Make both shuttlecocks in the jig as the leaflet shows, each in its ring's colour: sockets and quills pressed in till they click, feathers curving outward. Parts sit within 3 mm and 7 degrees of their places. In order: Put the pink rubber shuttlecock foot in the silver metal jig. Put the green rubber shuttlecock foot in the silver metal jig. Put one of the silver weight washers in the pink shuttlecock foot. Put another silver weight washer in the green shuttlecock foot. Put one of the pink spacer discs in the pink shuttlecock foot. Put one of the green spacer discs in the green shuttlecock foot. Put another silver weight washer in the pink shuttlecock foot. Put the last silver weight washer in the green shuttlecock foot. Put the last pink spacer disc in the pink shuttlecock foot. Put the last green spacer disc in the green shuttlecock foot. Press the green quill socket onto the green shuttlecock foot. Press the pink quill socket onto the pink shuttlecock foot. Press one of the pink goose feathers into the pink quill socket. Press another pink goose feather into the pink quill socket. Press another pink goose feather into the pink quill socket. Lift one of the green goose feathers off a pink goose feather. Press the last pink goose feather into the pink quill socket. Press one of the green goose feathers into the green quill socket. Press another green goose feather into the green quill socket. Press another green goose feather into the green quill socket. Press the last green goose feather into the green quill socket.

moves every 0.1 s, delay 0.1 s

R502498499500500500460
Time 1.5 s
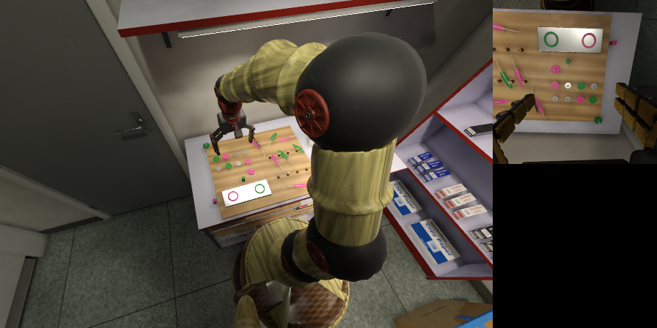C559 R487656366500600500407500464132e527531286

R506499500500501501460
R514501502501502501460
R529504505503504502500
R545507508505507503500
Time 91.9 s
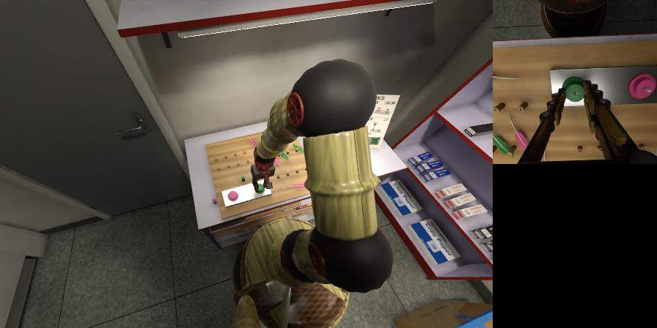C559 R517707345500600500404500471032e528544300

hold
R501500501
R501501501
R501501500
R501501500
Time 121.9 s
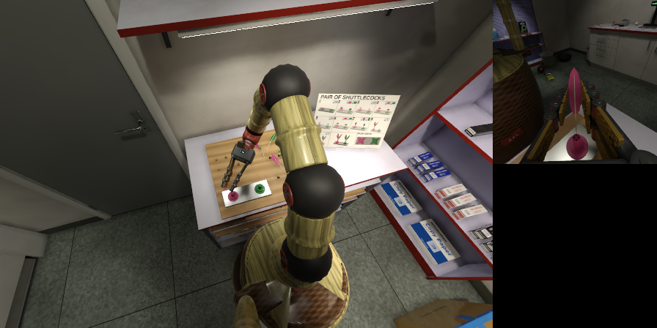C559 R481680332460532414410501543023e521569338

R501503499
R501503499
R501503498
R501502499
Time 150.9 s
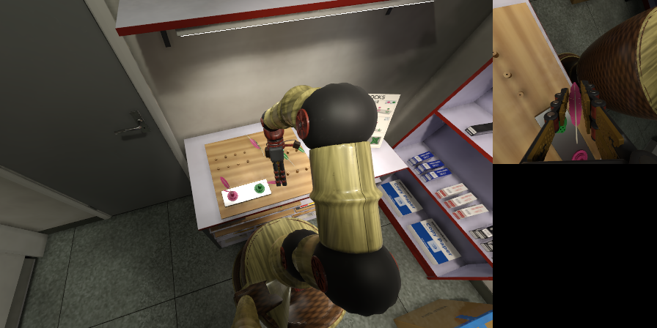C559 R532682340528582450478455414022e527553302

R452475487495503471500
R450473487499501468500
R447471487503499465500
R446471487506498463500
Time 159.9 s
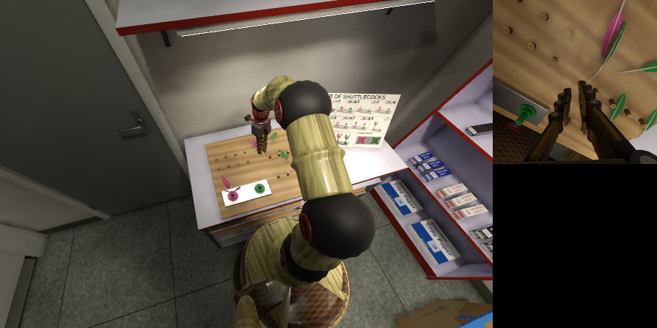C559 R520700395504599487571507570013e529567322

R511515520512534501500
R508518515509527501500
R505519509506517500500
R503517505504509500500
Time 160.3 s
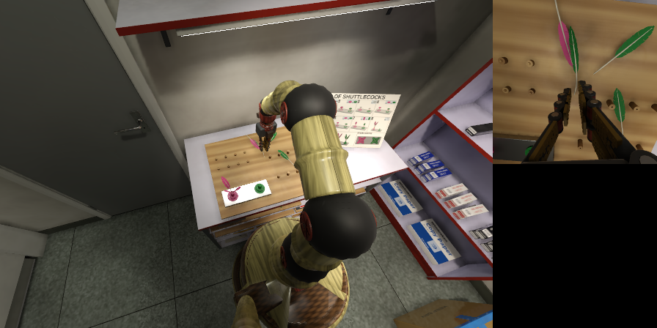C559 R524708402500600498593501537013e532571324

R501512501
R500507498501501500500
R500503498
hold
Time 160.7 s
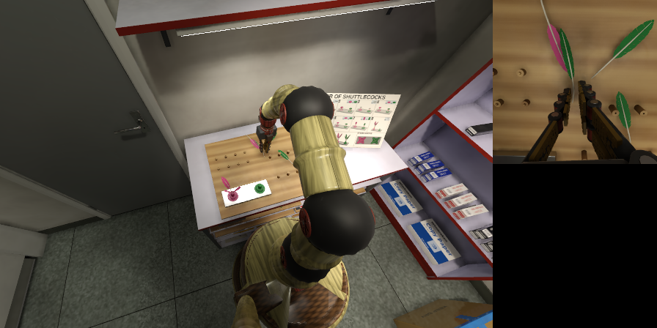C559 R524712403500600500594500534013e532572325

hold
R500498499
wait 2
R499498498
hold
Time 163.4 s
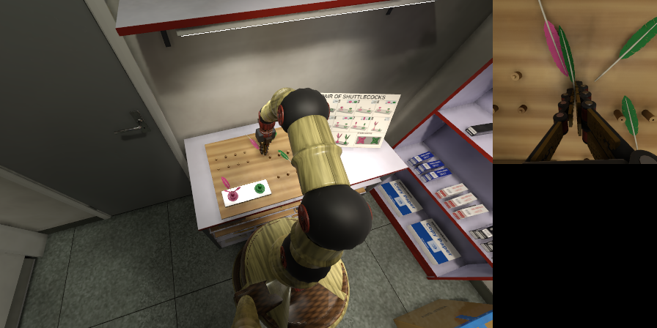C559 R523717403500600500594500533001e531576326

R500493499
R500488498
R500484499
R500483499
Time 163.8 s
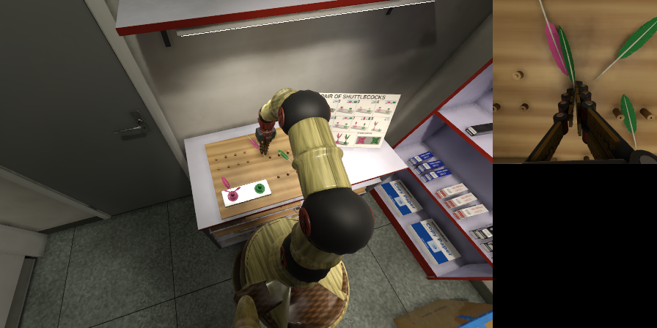C559 R523714402500600500594500533001e532574324

R500486499
hold
Re499505498
R501499499
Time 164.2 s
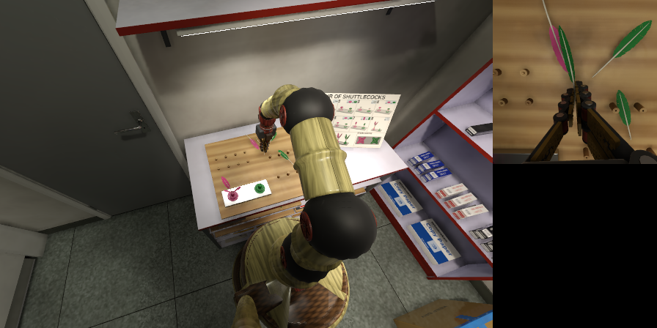C559 R523710403500600500594500533001e532572323

hold
hold
R500498499
R499498499500497500500
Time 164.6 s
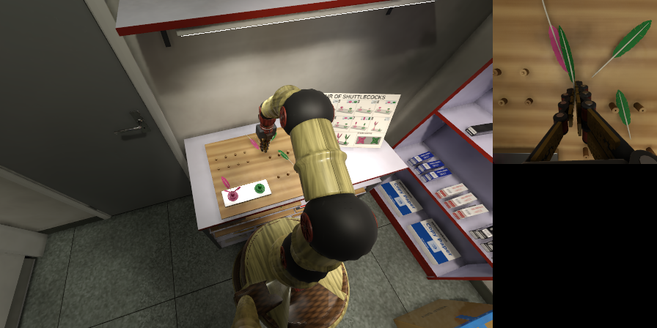C559 R523710403500600500594500533001e532573323

R499498498500491500500
R498498497500481501500
R497498496499469502500
R497498495499460503500
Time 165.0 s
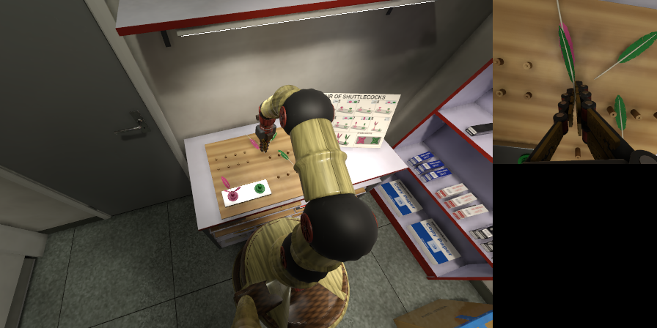C559 R522709402499600499583501556001e532572323

R497498495499455503500
R496498495499454504500
R496498495499454504500
R496498495500455504500
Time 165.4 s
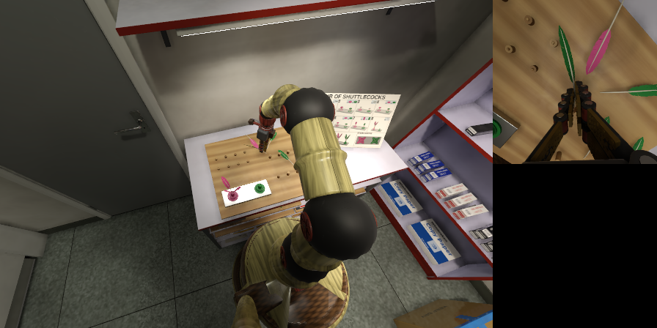C559 R521709400496600496533505594001e532572323

R496497495501456504500
R496497494501455505500
R496498494501455505500
R496498495501457505500
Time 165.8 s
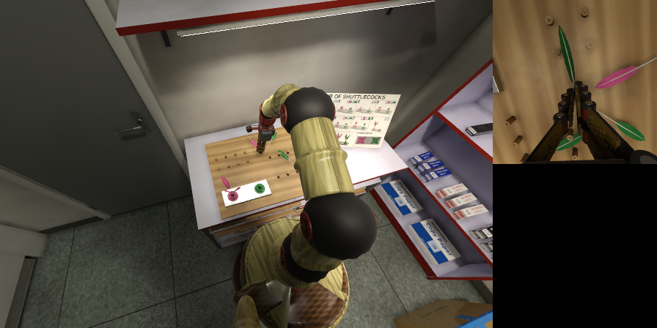C559 R519709398493600494470504595001e532572323

R496498496501460505500
R496497496502461506500
R496498495502461506500
R497498495503459506500
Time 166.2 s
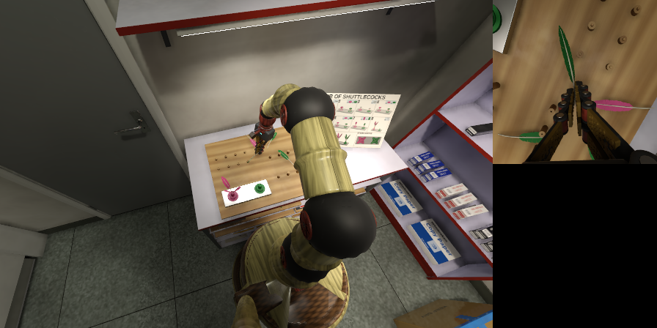C559 R517709397489599491424498565001e532572323

R497498495503457506500
R496498495504456507500
R496498495504456507500
R496499495504457507500
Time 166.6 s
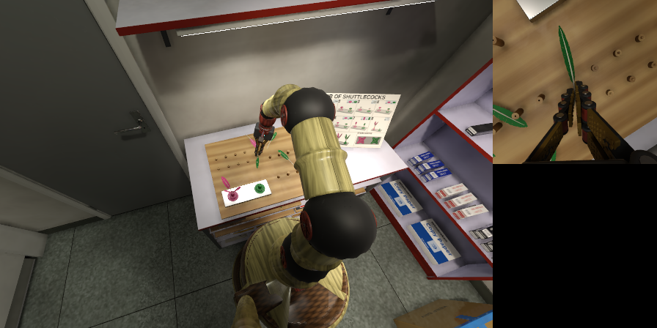C559 R516709395487598489401488509001e532572323

R496500495504460507500
R497504495503466506500
R498509497503474505500
R499513498502484503500
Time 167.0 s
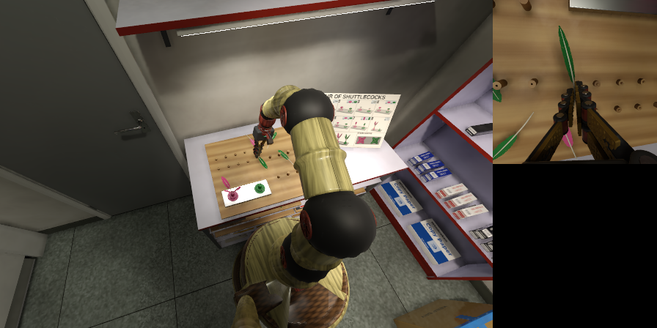C559 R514711394485598486410480461001e532574325

R500514498501492502500
R500510499
R500505499501500500500
hold
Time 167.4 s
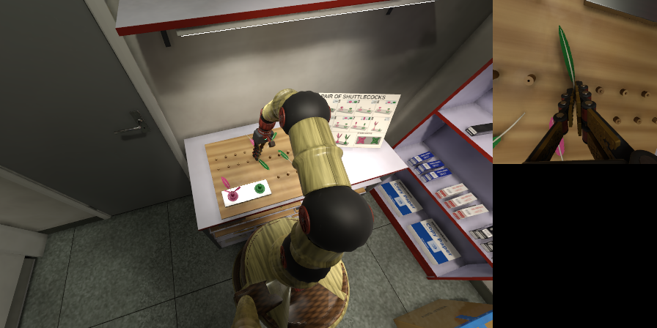C559 R514716394484598486413479454001e532577326

hold
hold
Re500514496
Re500514496
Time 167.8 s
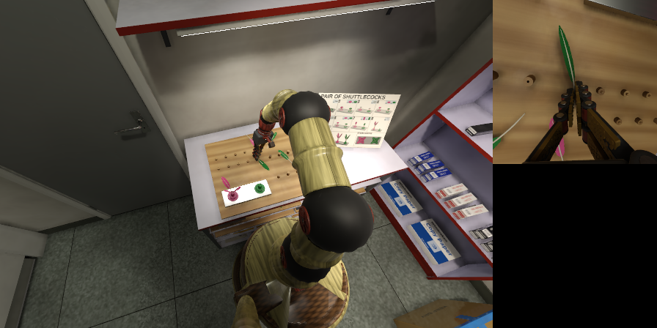C559 R514716394484598486413480454001e532577326

Re500511498
Re499508500
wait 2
R501499499500500500510
R501499499500500500506
hold
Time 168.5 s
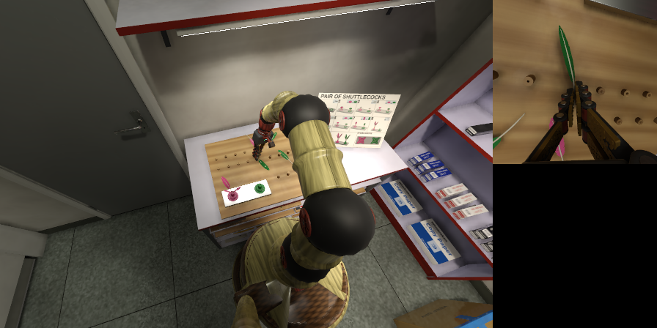C559 R514716394484598486413480454001e532578325

R500498499
hold
hold
R500496499
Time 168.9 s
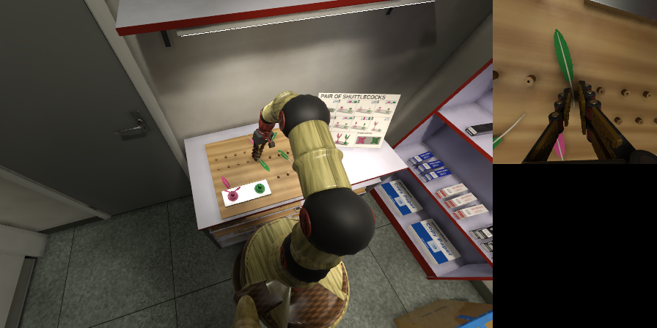C559 R514716394484598486413480454012e532578325

R500491500
R501484508502498498519
R503479519504496495500
R504479532507493492500
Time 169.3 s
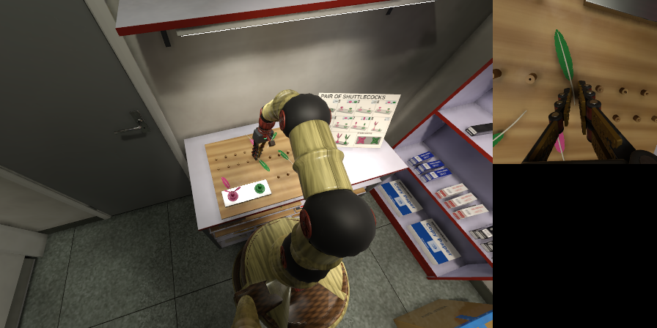C559 R514712396486598488414482453012e532576325

R504484542509491490500
R504493539508492491500
R503505527506495494500
R502512512504497497500
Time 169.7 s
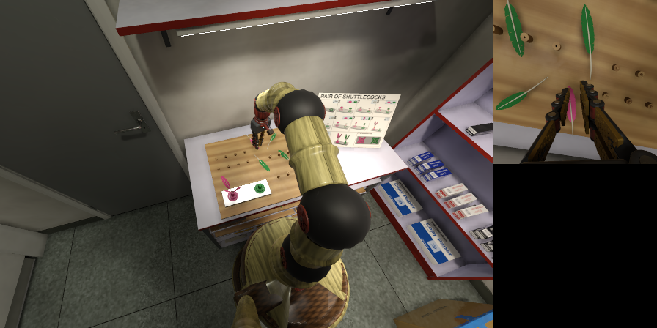C559 R516707411499600497418497443027e529578329

R501512503
R501507500
hold
hold
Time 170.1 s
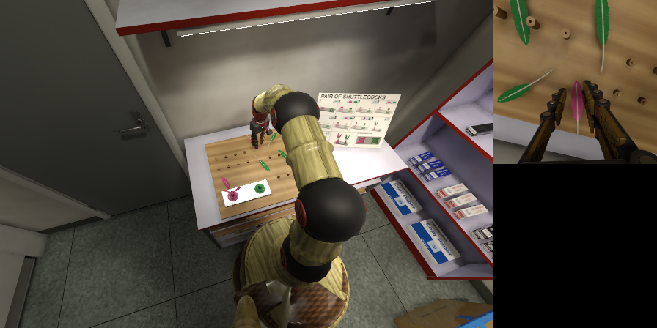C559 R517712413501600499419500441031e528580330

hold
R500498499500500499483
hold
R500498499500500500500
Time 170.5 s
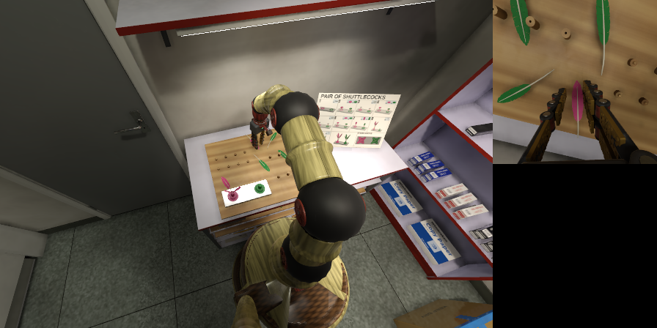C559 R516712413501600499419501441031e528580330

hold
hold
hold
hold
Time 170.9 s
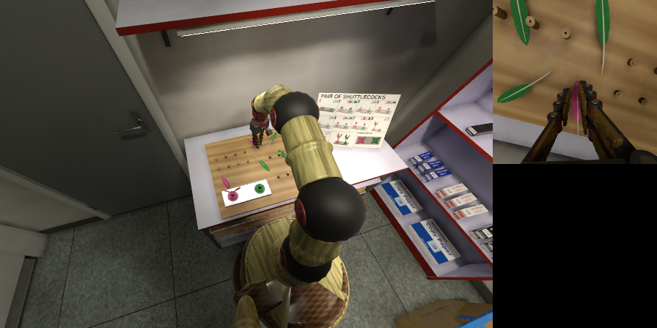C559 R516712413501600499419500441014e528580330

hold
R499499501501500501500
R496500503503501502500
R493500506505501503500
R491501507507501505500
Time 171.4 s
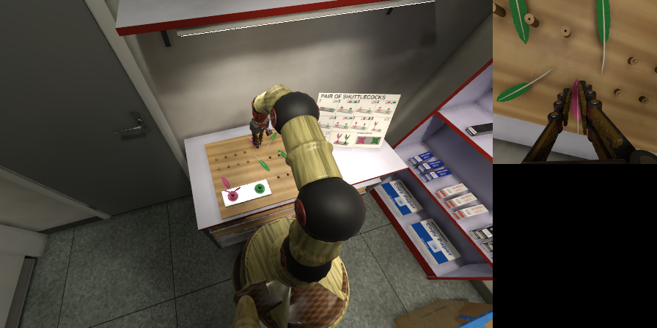C559 R515712414499600502419500442014e528580329

R492502507507501505500
R495503504
R498502502502500502500
R499503500501500501500
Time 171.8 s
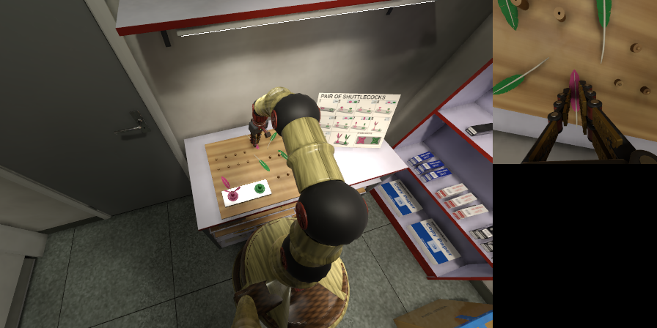C559 R512714417494599509418500443014e528580329

R500503499
R500502498
hold
hold
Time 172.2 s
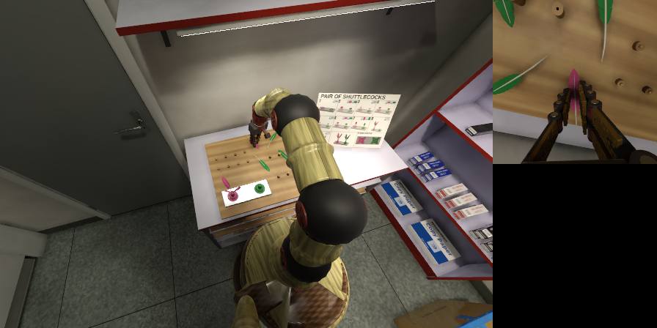C559 R512715417494599510418500443014e528581329

hold
R501499498
R502497496498500499517
R505494492496500497500
R506492490494500496500
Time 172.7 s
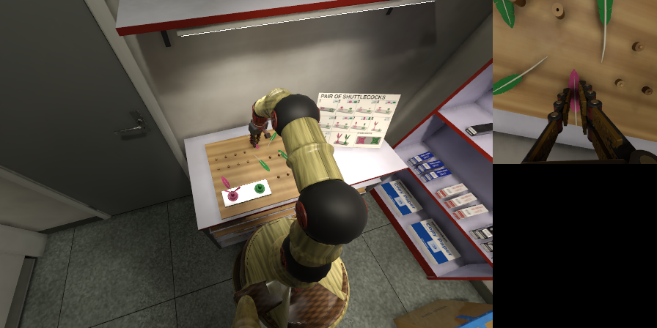C559 R513715416495600508418500443014e528580329

R507491489493500495500
R506493491494500496500
R504496495
hold
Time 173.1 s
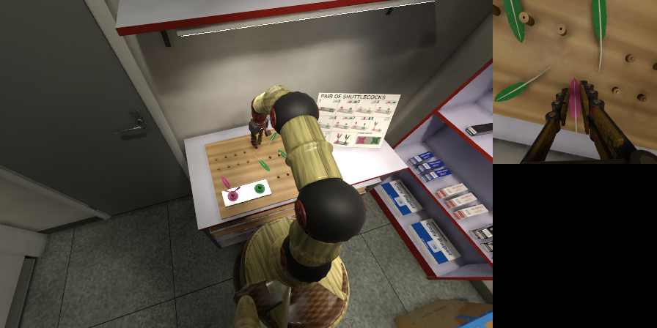C559 R515712413500600500418500443027e528580330

hold
hold
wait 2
R499501501500500501500
R497503503499500502500
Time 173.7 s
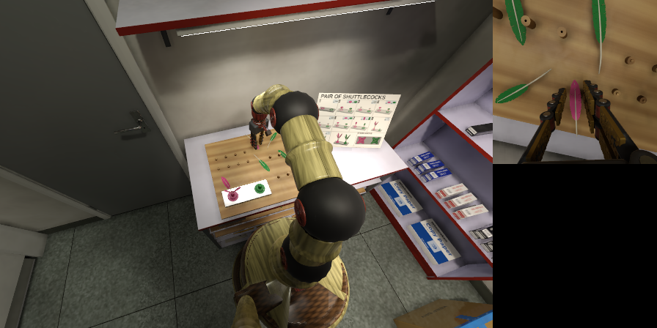C559 R515712413500600499418500443031e528580330

R497506504
R498507503499500501500
R499507500
R500504499
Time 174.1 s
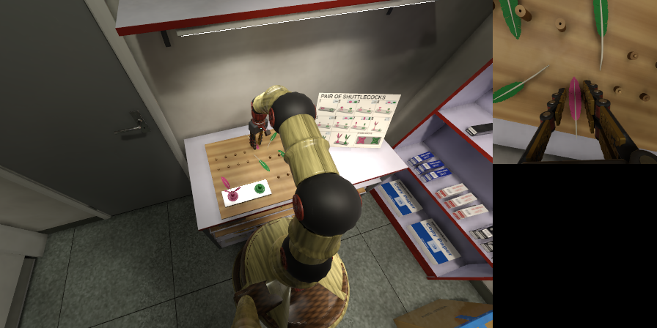C559 R514716415498600498418497443031e528583333

hold
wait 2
R501499499500500500487
hold
hold
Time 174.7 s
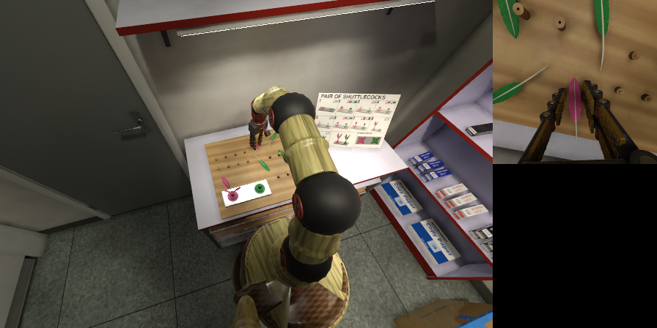C559 R514716415498600498418498443031e528583333

hold
hold
hold
hold
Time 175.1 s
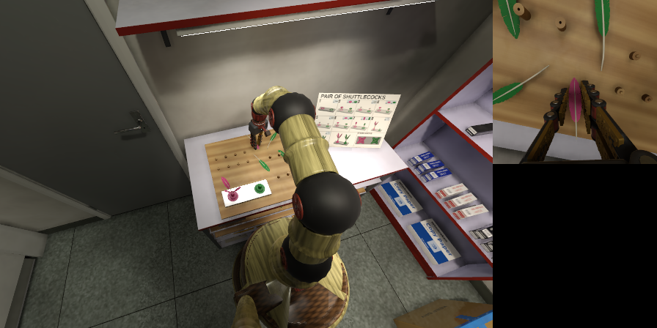C559 R514716415498600498418498443022e528583333

R500499499500501500493
R500498499500501500504
R500496499
R500491499
R500484499
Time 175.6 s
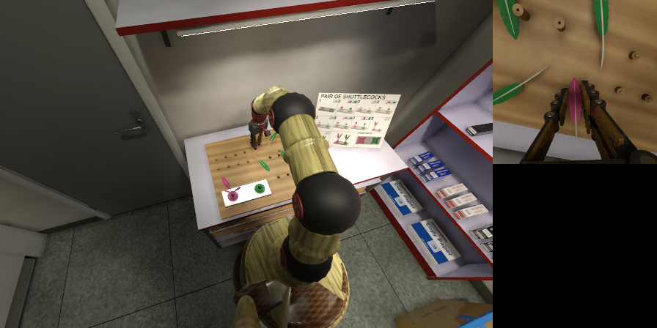C559 R514716415498600498418497443022e528582333

R500482499
R500484498
R500489499
hold
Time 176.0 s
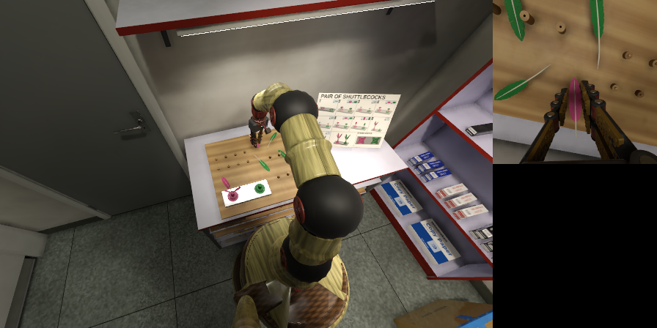C559 R514710414498600498418498443022e528579331

hold
hold
hold
hold
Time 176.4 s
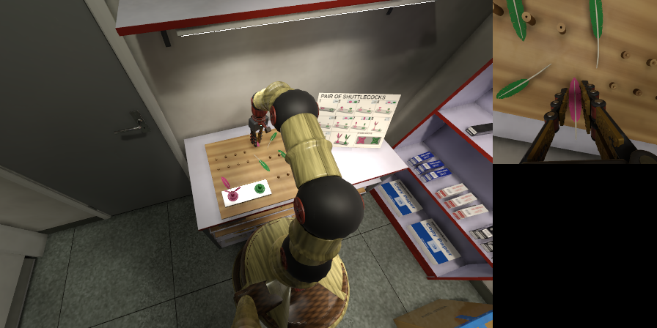C559 R514709415498600498418497443022e528579331

R500492497500498500500
R499486494499496498500
R495477484496489493500
R491472471492481487500
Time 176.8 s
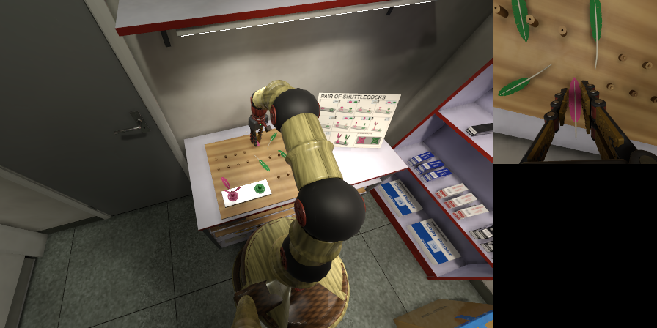C559 R513705412502600496422499438022e526576329

R485469459489473480500
R483470451488467476500
R482471448490464473500
R483470448492463473500
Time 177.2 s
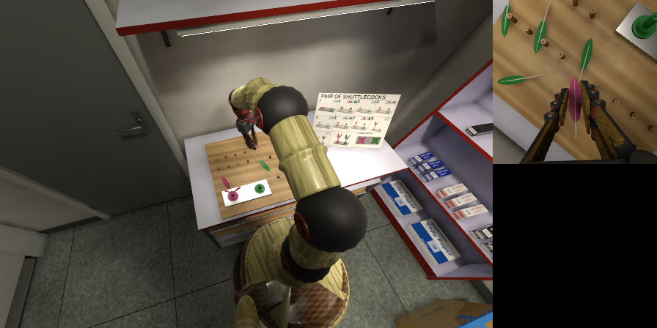C559 R508693394535593491457508410022e515569319

R483470448494463473500
R483470450496463473500
R484473454499465475500
R485475458501468477500
